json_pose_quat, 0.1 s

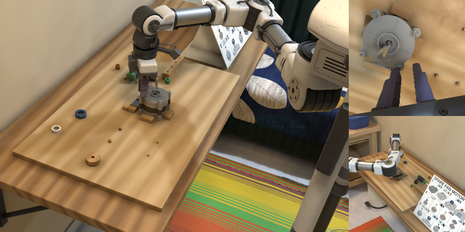R 685 113 114, 0 0 -100, -78 63 0, 20. Base. Camera -33 1008 898, 44 -66 -60, -79 -61 9
{"arm": {"position": [0.685, 0.113, 0.114], "rotation": [0.001, 0.431, -0.902, 0.000], "gripper": 0.020}, "base": [0.000, 0.000, 0.000]}

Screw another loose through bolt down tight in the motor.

{"arm": {"position": [0.672, 0.118, 0.116], "rotation": [0.001, 0.627, -0.779, 0.000]}}
